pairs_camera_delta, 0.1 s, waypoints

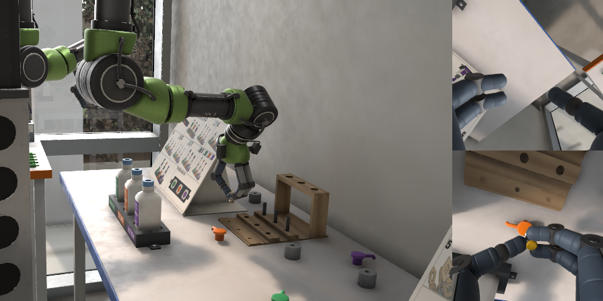R 11 112 1248, -3 98 19, 70 16 -69, 0, tips 0 -9 129, 12 7 131, -12 9 131. L -416 -131 1624, -5 98 20, -90 -13 41, 45, tips 0 32 130, 12 -31 131, -12 -31 131. Base. Camera 464, 5 -98 -20

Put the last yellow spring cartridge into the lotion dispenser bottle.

R: position x=-60 y=-32 z=-13 rotation rx=-1.4 ry=-0.8 rz=-1.2 grip=-1 thumb thumb_x=+0 thumb_y=+3 thumb_z=-2 index index_x=+0 index_y=-3 index_z=-1 middle middle_x=+0 middle_y=-2 middle_z=-1 | L: position x=+0 y=+0 z=+0 grip=-1 thumb thumb_x=+0 thumb_y=+0 thumb_z=+0 index index_x=+0 index_y=+0 index_z=-1 middle middle_x=+0 middle_y=+0 middle_z=-1 | base forward=+0 left=+0 turn_left=+0.0
